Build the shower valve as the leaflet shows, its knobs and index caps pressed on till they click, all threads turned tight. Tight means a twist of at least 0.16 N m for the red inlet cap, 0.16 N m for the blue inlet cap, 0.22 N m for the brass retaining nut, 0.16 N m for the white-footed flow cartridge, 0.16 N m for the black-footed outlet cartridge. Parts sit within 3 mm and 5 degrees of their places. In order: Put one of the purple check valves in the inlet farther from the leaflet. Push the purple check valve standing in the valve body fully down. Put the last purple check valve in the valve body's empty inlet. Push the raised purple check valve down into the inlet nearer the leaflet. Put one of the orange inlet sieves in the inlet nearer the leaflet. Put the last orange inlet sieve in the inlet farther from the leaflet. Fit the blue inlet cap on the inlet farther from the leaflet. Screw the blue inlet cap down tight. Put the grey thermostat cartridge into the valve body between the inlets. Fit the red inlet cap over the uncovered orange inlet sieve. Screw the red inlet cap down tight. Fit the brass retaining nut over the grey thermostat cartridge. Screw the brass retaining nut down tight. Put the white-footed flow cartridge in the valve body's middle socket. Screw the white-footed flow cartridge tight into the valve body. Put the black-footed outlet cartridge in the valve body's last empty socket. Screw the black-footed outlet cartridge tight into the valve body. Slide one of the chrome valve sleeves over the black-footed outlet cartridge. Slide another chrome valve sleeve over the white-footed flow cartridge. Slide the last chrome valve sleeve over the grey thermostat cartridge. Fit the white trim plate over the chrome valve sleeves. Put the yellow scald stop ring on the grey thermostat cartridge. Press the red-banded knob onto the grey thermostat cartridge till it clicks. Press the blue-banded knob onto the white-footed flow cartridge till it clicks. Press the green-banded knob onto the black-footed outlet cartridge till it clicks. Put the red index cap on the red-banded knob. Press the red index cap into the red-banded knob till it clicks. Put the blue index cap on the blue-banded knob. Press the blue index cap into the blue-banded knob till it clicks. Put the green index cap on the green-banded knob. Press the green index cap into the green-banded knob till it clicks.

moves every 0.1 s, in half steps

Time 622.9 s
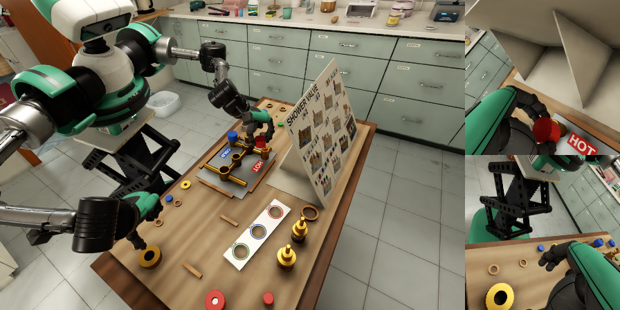C544 R439616314500600499484501599066t515506624i524587626m506587625r490540566l478539559e369571311 L516621395500600500412500452029t515475624i524432625m506431625r490458557l478459551e477577466

L525530526500478500500
L509524509502490499500
hold
hold
L498500501
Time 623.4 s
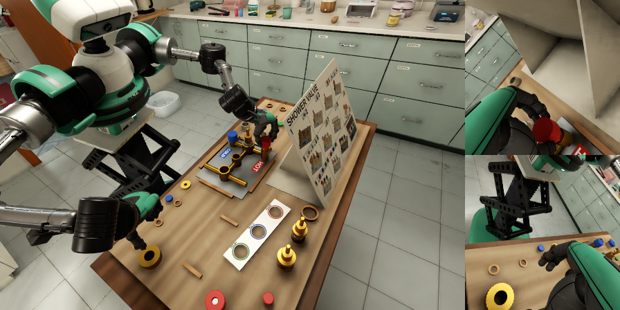C544 R439616314500600499484501599066t515506624i524587626m506587625r490540566l478539559e369571311 L519625398500600500418500443029t515475624i524432625m506431625r490457556l478459551e476579466

hold
L500504500
L499508498497500499500
L499512498
L500514500
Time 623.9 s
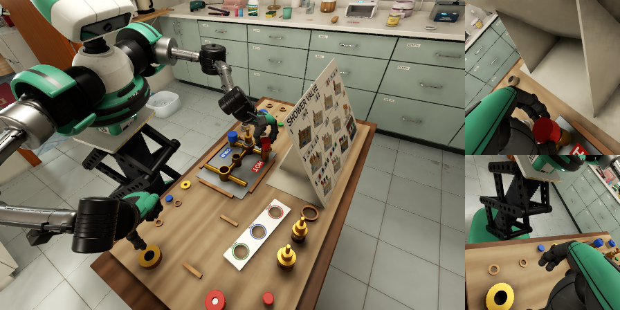C544 R439616314500600499484501599066t515506624i524587626m506587625r490540566l478539559e369571311 L519627398501600499418500443029t515475624i524432625m506431625r490457556l478459551e476580466

L500516500
L500518500
L500518500
L498516501
L498508501
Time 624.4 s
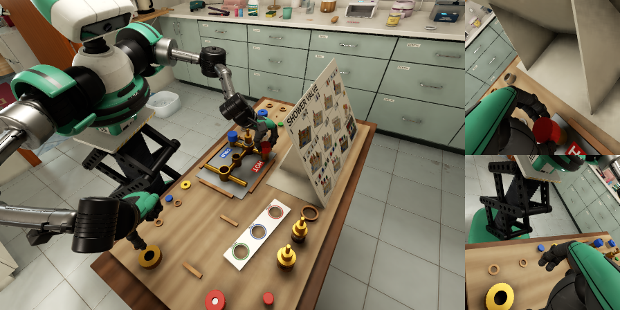C544 R439616314500600499484501599066t515506624i524587626m506587625r490540566l478539559e369571311 L519632398501600499418500443029t515475624i524432625m506432625r490457556l478459551e476582466

hold
L500504500
hold
L500504500500508500500
L500504500500544500500
L500504500500582500500e520492582
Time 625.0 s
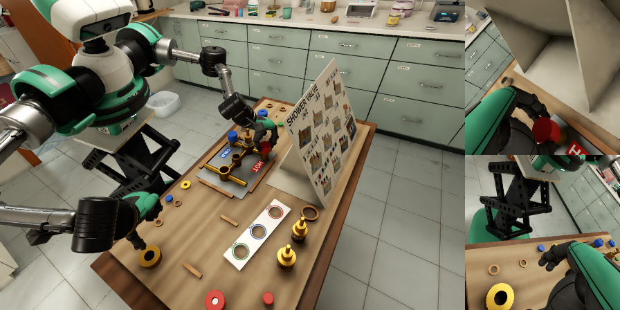C544 R439616314500600499484501599066t515506624i524587626m506587625r490540566l478539559e369571311 L519632398501600499411500454029t515475624i524432625m506432625r490457556l478459551e477582470

L500504500500602500500
L498504501498606501500
L498504501498606501500e505496592
L500504500500606500500
L498504501500606500500
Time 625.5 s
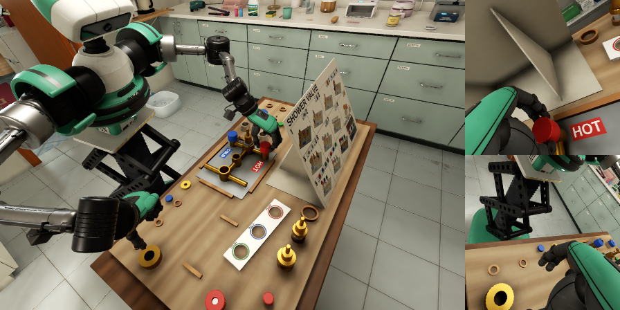C544 R439616314500600499484501599066t515506624i524587626m506587625r490540566l478539559e369571311 L519632398499600499410500544029t515476624i524432625m506432625r490457556l478459551e480580493

L498504501498604501500e495500543
L498504501498598501500
L498502501498592501500
L500504500498590501500
L500504500498590501500
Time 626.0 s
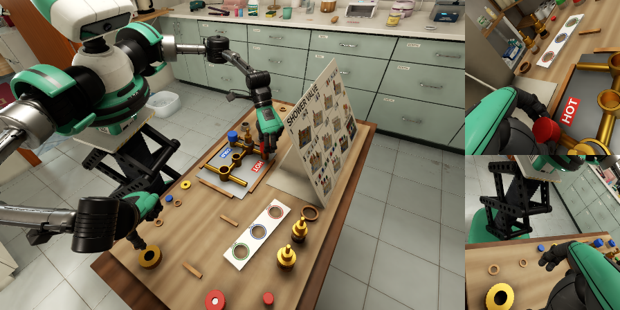C544 R439616314500600499484501599066t515506624i524587626m506587625r490540566l478539559e369571311 L519632398498600500477500597029t515476624i524432625m506432625r490457556l478459551e479582497

L498502501498592501500e503514440
L500502500498598501500
L499502498500592500500
L497502499498556501500
L497502499498522501500
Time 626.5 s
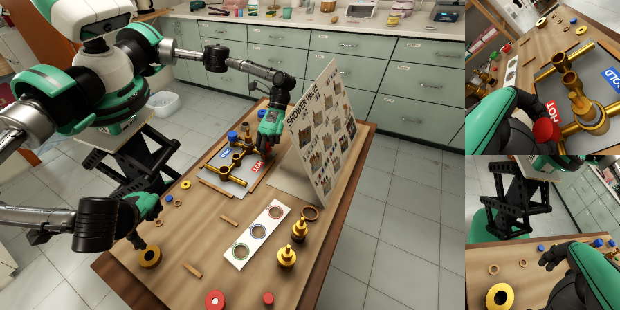C544 R439616314500600499484501599066t515506624i524587626m506587625r490540566l478539559e369571311 L519632398498600500548501587029t515476624i524432625m506432625r490457556l478459551e478584478

L498502501500504500500
hold
hold
L497498499499500498500t501484496i499507498m500507498
L497494499499492498500t500495499i500502499m500502499
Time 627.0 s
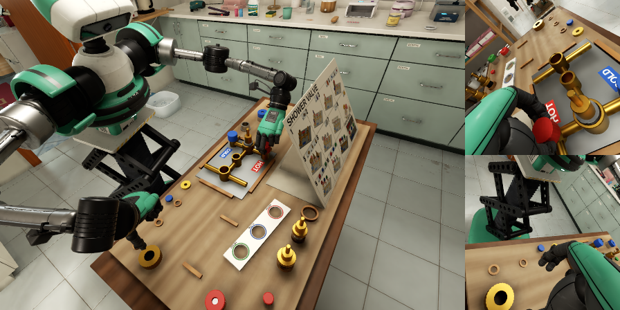C544 R439616314500600499484501599066t515506624i524587626m506587625r490540566l478539559e369571311 L519632398499600500550500587029t515476624i524432625m506432625r490457556l478459551e478583477

L500494500501458497500t500501500i500499500m500499500e505498558
L500494500501420497500t500501500i500498500m500499500
L498494501499406498500t500501500i500498500m500498500
L498496501498406501500t500502500i500498500m500498500
L500500500498408501500t500505500i500494500m500495500r500501502l500501501e500470547
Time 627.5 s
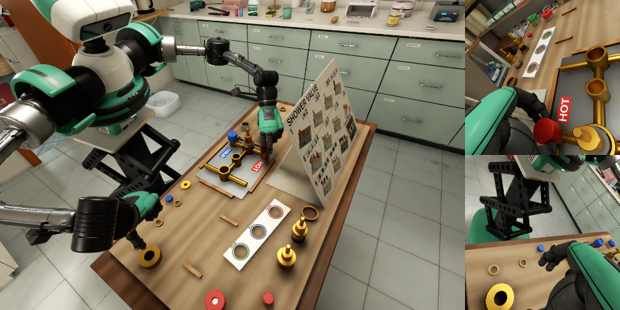C544 R439616314500600499484501599066t515506624i524587626m506587625r490540566l478539559e369571311 L519631398500600501488499599035t515479624i524429625m506429625r490457556l478459551e479582495

L500500500498412501500m500495500r500502504l500501503
L498500501498410501500r500503505e501488506
L500498500500404500500r500501506l501501505
L499498498500400500500r500501504
L501498497500398500500r500500504l500500503
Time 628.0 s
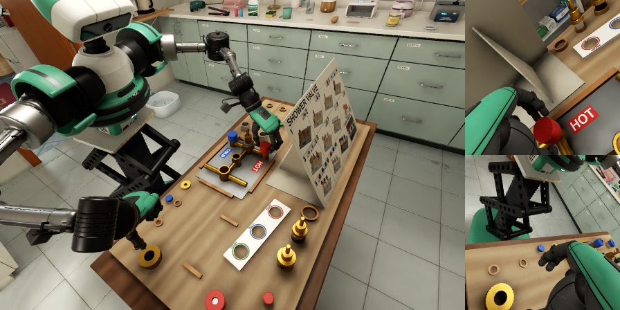C544 R439616314500600499484501599066t515506624i524587626m506587625r490540566l478539559e369571311 L519631398500600500418500557044t514483624i524424625m506424625r490460563l479460556e480578495

L502500499501394502500l500500502e501496425
L500500500501392502500r500500502l500500502
L500500500502394499500
L498502501503394501500e484506396
L498500501503406501500
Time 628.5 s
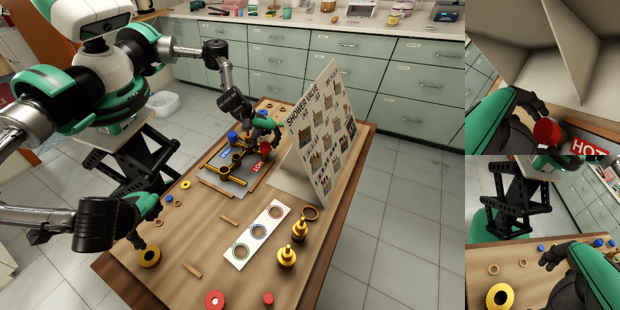C544 R439616314500600499484501599066t515506624i524587626m506587625r490540566l478539559e369571311 L519631398500600499406500465044t514483624i524424625m506424625r490460566l478460559e478579473

L498500501503444501500
hold
L497500504
hold
Lt501496500i500503500m500504500
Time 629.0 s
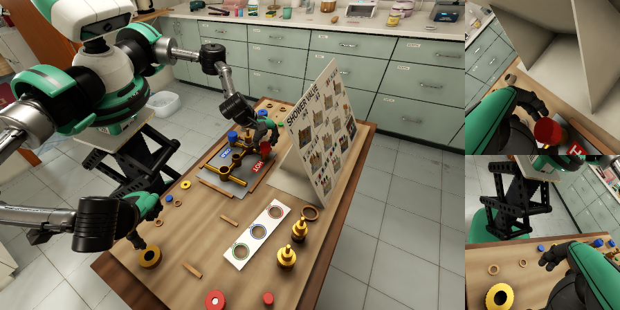C544 R439616314500600499484501599066t515506624i524587626m506587625r490540566l478539559e369571311 L519631398500600500418500443044t514483624i524424625m506424625r490460566l478460559e476579466

Lt501495500i500505500m500505500
Lt500495500
L500498500500502500500t500495500i500504500m500505500
L500498500500514500500t500496500i500504500m500505500
L500500500500550500500t500496500i500504500m501500500
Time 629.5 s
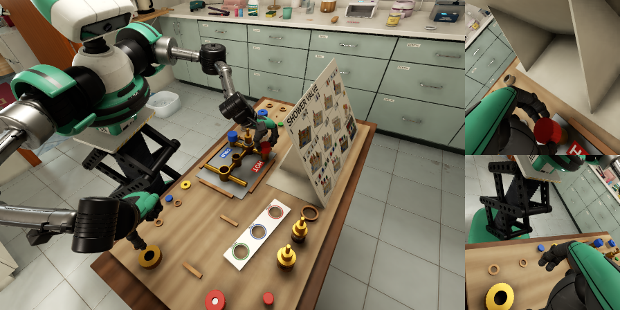C544 R439616314500600499484501599066t515506624i524587626m506587625r490540566l478539559e369571311 L519631398500600500415500447033t515477625i524429625m506430625r490460566l478460559e477579467

L500500500500586500500t500498499i499500500m500501499e520490582
L499500503500602500500t500491498i499502499m500504498r500500499l501500499
L499500503500604500500t500484496i499506499m500508498r500500497l500500497
L499498503498606501500t499482495i499508498m500509497l501500497e503496589
L501498502498606501500m500510497r500500497
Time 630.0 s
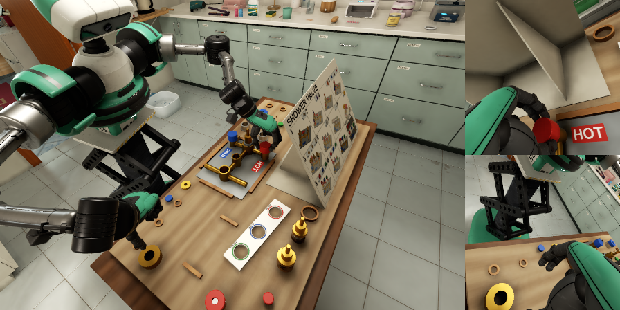C544 R439616314500600499484501599066t515506624i524587626m506587625r490540566l478539559e369571311 L519632398499600501405499531029t517475624i524431625m506430625r490460563l479460557e480578489

L501498502498604501500t499482495i499508498r500500497l501499498
L501498502498600501500l500500498e495500543
L501498502497594499500r500500497l500500498
L501498502497590499500t499483495r500500497l500500498
L503498501498590501500
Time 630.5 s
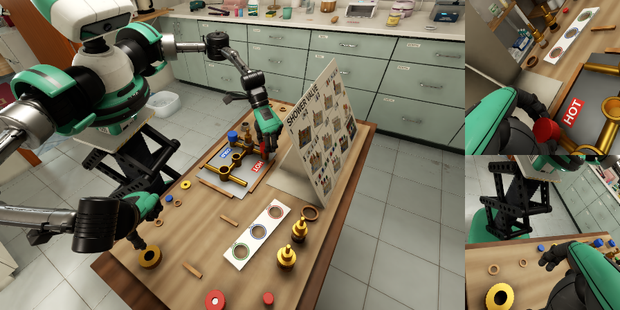C544 R439616314500600499484501599066t515506624i524587626m506587625r490540566l478539559e369571311 L519632398500600501464499593029t516475624i524432625m506431625r490460559l479460554e479579498

L503498501498590501500r500499498l500499498
L503498501498594501500e502514438
L502498499500600500500
L501498497498584501500t498483495r499499499l500499499
L499498498498546501500
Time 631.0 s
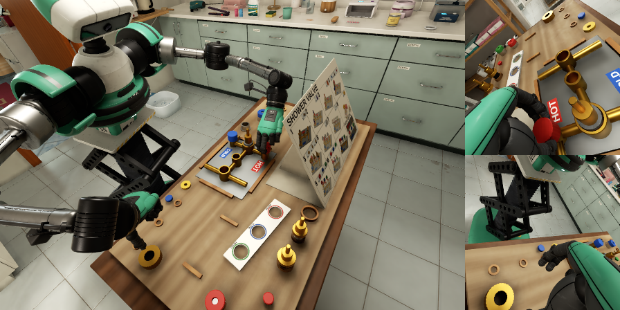C544 R439616314500600499484501599066t515506624i524587626m506587625r490540566l478539559e369571311 L519631398500600500544500590029t517475624i524432625m507431625r490459557l478459552e479583481

hold
Li499506498r500499499
hold
L501496497t499490498i500503500m500505499
L503496496t500499500i500501500m500501500r500501500
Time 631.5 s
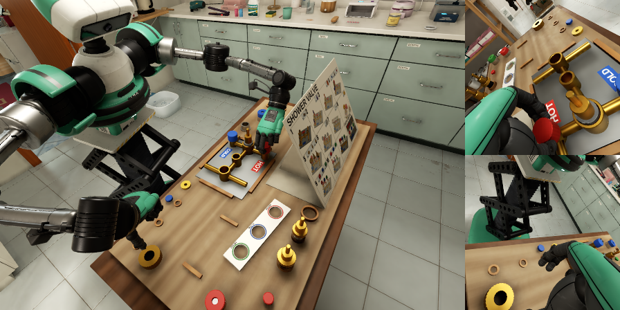C544 R439616314500600499484501599066t515506624i524587626m506587625r490540566l478539559e369571311 L519631398500600500550500587030t516476624i524432625m507431625r490458556l478458551e479583479

L504496495500480500500t500501500i500499500m500499500
L504496498500440500500t499501500i500498500m500498500
L503498501500412500500t499501500i500498500m500497500e505492592
L498498501500406500500t499501500i499498500m500497500
L496498500498408501500t500505500i499495500m500495500r500501502l500501501
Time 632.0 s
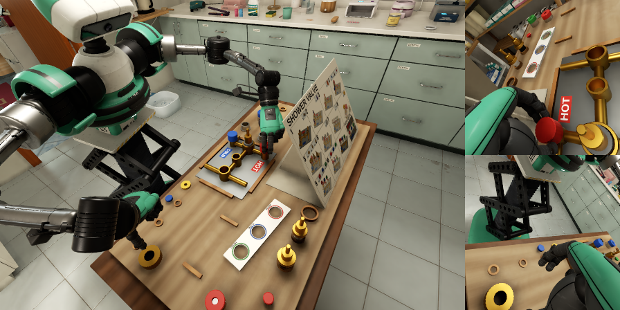C544 R439616314500600499484501599066t515506624i524587626m506587625r490540566l478539559e369571311 L520631398500600501498499600035t516479624i524429625m507428625r490459556l478458551e480581493

L497500499498410501500i500495500r500501506l501502505
L499500498498410501500t500503500r500500505l500501504
L499498498500410500500r500500504l500501503
L500498500500406500500t499500500r500500502l501502503
L500500500500402500500r500500502l501502503
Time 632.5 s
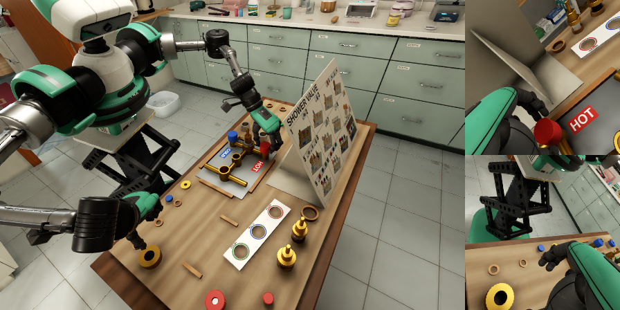C544 R439616314500600499484501599066t515506624i524587626m506587625r490540566l478539559e369571311 L519631398499600500420500559044t515483624i524424625m507424625r490460563l479461557e480575496

L500500500500398500500r500500502
L502498499503394501500r500500502l500500502e500498419
L502498499503392501500r500500502
L500498500502394499500
L498500501503394501500l500499501e479508396
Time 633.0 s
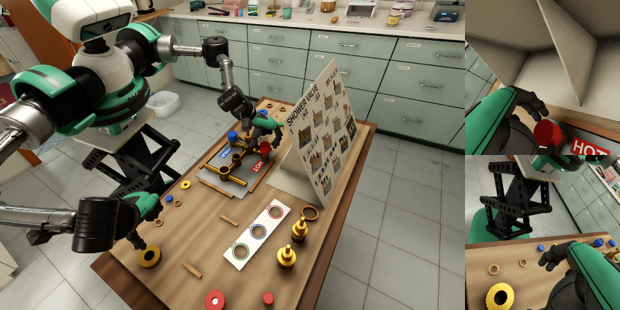C544 R439616314500600499484501599066t515506624i524587626m506587625r490540566l478539559e369571311 L520631398500600499405500469044t515483624i524424625m507424625r490460565l479462559e479576476

L498500501503416501500
L496500500503458501500
hold
L499500503501498502500
L498500501
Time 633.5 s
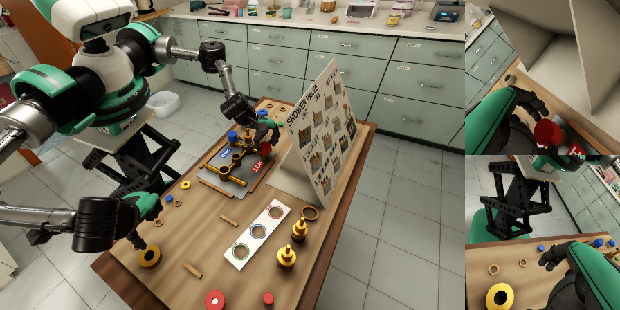C544 R439616314500600499484501599066t515506624i524587626m506587625r490540566l478539559e369571311 L520631398500600500418500443044t515483624i524424625m507424625r490460566l479461560e476577465

hold
hold
Lt500497500i500502500m500503500
L498500501t500495500i500505500m500505500
L498500501499502498500t500495500
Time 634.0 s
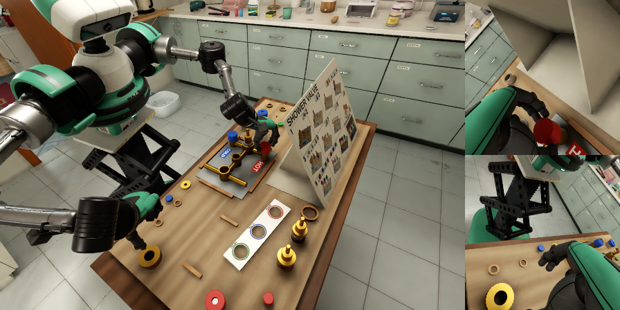C544 R439616314500600499484501599066t515506624i524587626m506587625r490540566l478539559e369571311 L519631398500600500418500443037t515479624i524427625m507427625r490460566l479461560e476577465

L498500501499508498500t500495500i500504500m500505500
L500500500500542500500t500496500i500504500m500505500
L500500500500580500500t500496500i500504500m499500500e519488576
L499498503500600500500t500499499i499500500m500501499
L497498504500604500500t499492498i499501499m500504498r500500499l500500499
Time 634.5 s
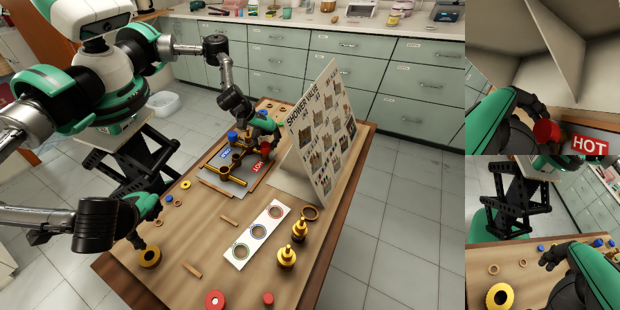C544 R439616314500600499484501599066t515506624i524587626m506587625r490540566l478539559e369570311 L519631398500600501400500498032t516477624i524430625m506429625r490460566l479461560e479576479

L499500503500604500500t499485497i499505499m500508498r500500497l501500497e507496591
L501500502500604500500t499482495i499509498m500509497
L501498502498606501500r500500497l501499497
L501498502498606501500t499482495m500510497r500500497l501500497e495496547
L503498501498598501500
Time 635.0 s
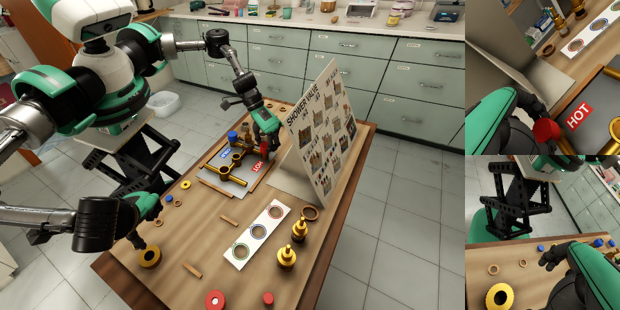C544 R439616314500600499484501599066t515506624i524587626m506587625r490540566l478539559e369571311 L519632398500600501441499581029t516475624i523431625m507430625r490460561l479460555e480575497

L503498501498590501500r500500497l500500498
L503498501498588501500m499510497l500500498
L504498500498588501500r500499497l500500498
L504498498498590501500
L504498498500596500500l500499498
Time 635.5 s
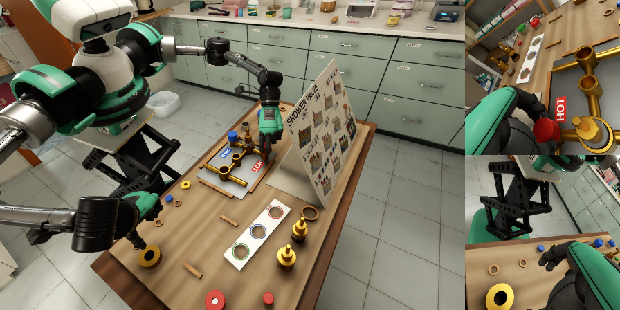C544 R439616314500600499484501599066t515506624i524587626m506587625r490540566l478539559e369571311 L519631398501600501519499598029t517475624i523432625m506431625r491459558l479460553e480581492

L502498499498590501500e497500403
L501498497498554501500t497482495i500508498m500509497r499499499
hold
L499498498501504502500r499499499l500499499
hold
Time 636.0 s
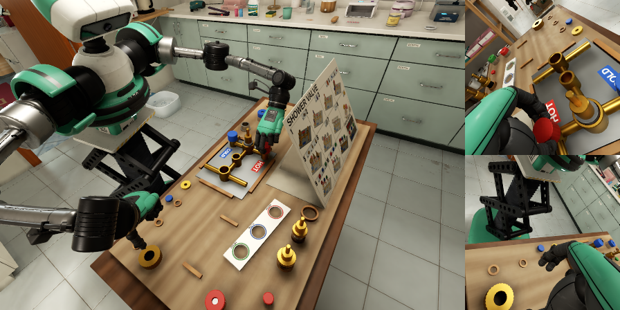C544 R439616314500600499484501599066t515506624i524587626m506587625r490540566l478539559e369571311 L519631398500600500550500586029t516475624i524432625m506431625r490458556l478459551e479581479

hold
L501498497500498500500t498488497i499504499m500506498r500499500
L501498497500490500500t500497500i500501500m500501500r500500501
L501498497500456500500t500501500i500499500m500499500r500501500
L502498499500420500500t500501500i500498500m500498500r500501500
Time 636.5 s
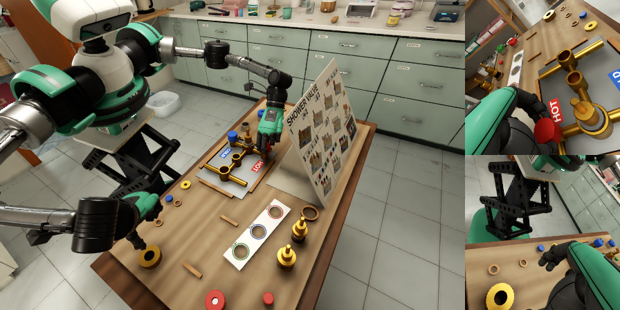C544 R439616314500600499484501599066t515506624i524587626m506587625r490540566l478539559e369571311 L519631398501600501531499595032t515478625i525431625m506430625r490459556l478458551e479582483

L500500500500406500500t500501500i500498500m500497500e502482587
L498498501498408501500t500501500i500498500m500497500
L497498499498412501500t500505500i500495500m500495500r500501502l500501502
L497498499498416501500i499495500r500500504l500501503
L499500498498416501500r500501503l501502506
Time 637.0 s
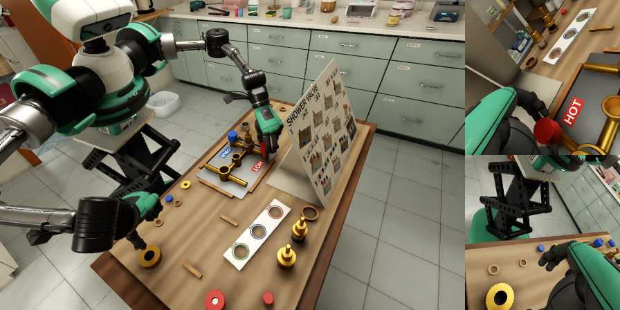C544 R439616314500600499484501599066t515506624i524587626m506587625r490540566l478539559e369571311 L519631398500600500452500588043t515482625i524425625m506424625r490459559l478460553e480575498

L499500498500410500500r500500506l500500504
L500500500500404500500l500500502
L502498499500400500500r500500504l500500502
L502498499500396500500r500500502
L499498498502394499500r500500502
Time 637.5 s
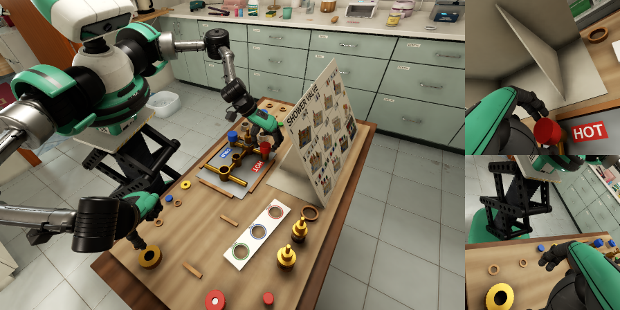C544 R439616314500600499484501599066t515506624i524587626m506587625r490540566l478539559e369571311 L519631398499600499404500527044t515483625i524424625m506424625r490460565l478460557e480574489

L500500500502394499500l501500502e492502403
L500500500503394501500
L498498501503398501500
L496502500503432501500
L496502500501472502500
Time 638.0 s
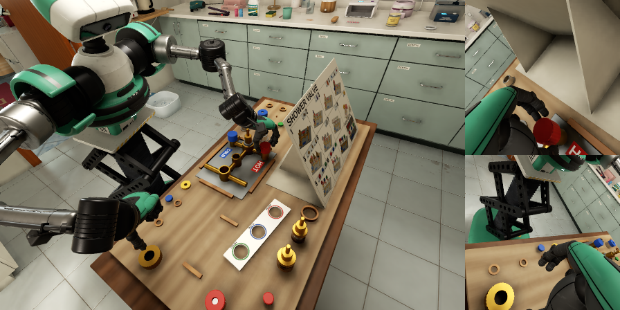C544 R439616314500600499484501599066t515506624i524587626m506587625r490540566l478539559e369571311 L519631397501600500417501444044t515483625i524424625m506424625r490460566l479460559e477576466

hold
L499500503l500501500
hold
hold
Lt500495500i500504500m500505500
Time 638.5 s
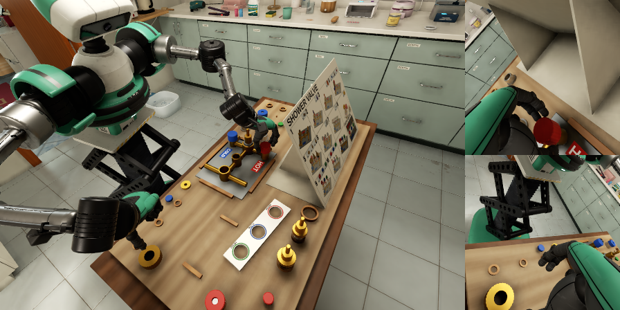C544 R439616314500600499484501599066t515506624i524587626m506587625r490540566l478539559e369571311 L519631398500600500418500443044t515483625i524424625m506424625r490460566l479461559e476576466

hold
L500498500500502500500t500495500i500504500m500505500
L500498500500508500500t500495500i500504500m500505500
L500500500500542500500i500504500m500505500e514488540
L500500500500580500500t499499500i500504500m500501500
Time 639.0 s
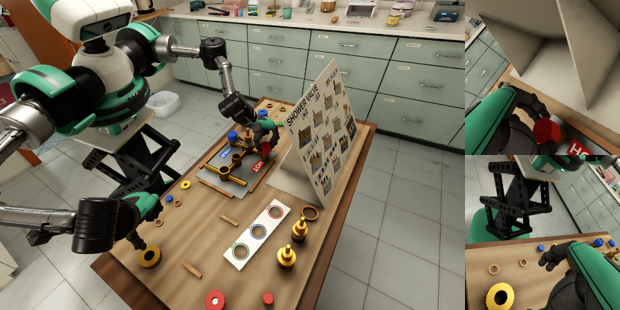C544 R439616314500600499484501599066t515506624i524587626m506587625r490540566l478539559e369571311 L519632397500600500408500461031t516477625i524431625m506430626r490460566l479461559e477575469

L499498503500600500500t500494499i500501500m500503499
L499498503500604500500t500487497i499503499m500506498r500500497l501499498e511490596
L499498503500606500500t500481494i499506498m500509496
L501498502498606501500t499482495i499507498r500500497l501499497
L501498502498602501500t499482495i499509498m500511496r500500497e497502567
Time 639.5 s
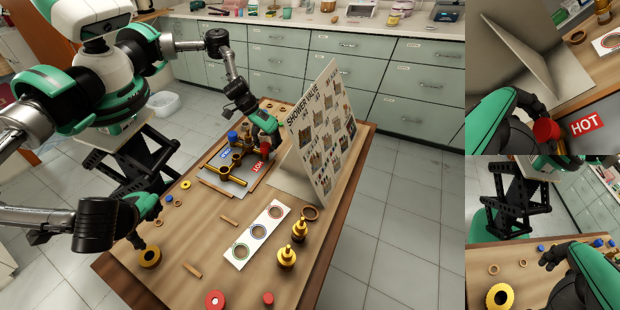C544 R439616314500600499484501599066t515506624i524587626m506587625r490540566l478539559e369571311 L519632398499600501415499553029t517474624i523431625m506430625r490460563l479460556e480574492

L501498502497600499500r500500497l500500498e496494545
L502496499497594499500r500500497l500500498
L503496501498588501500t499482495i499508498r500500497l500500498
L503496501498586501500
L502496499498586501500m499510497r500499497l500499498
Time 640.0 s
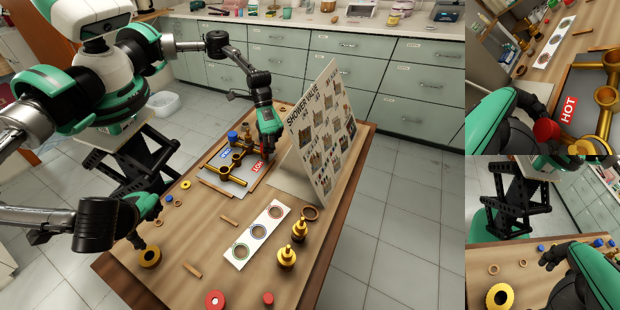C544 R439616314500600499484501599066t515506624i524587626m506587625r490540566l478539559e369571311 L519632398500600501483499598028t517475624i524432625m507431625r490460559l479460554e480577497

L502496499498588501500
L502498499498594501500
L502498499498594501500r500499499l500499499
L501496497498562501500e495494426
L499496498500524500500
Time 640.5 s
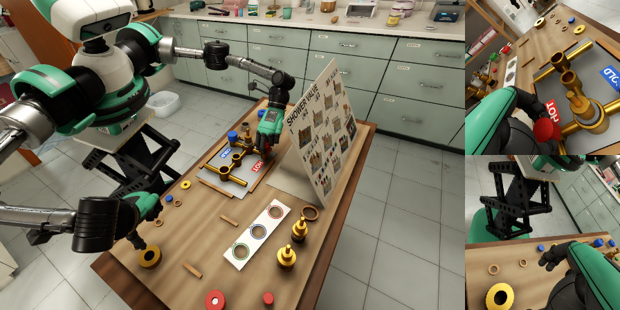C544 R439616314500600499484501599066t515506624i524587626m506587625r490540566l478539559e369571311 L519632398501600500549500587028t517475624i524432625m506431625r490458557l478458552e479581480

L499496498t497481495r499499499l500500499
hold
Lt497486497i500505499m500507498
Lt499495499i500502500m500503499r501500500
L501496497501492502500t501500500i500499500m500499500l500500501
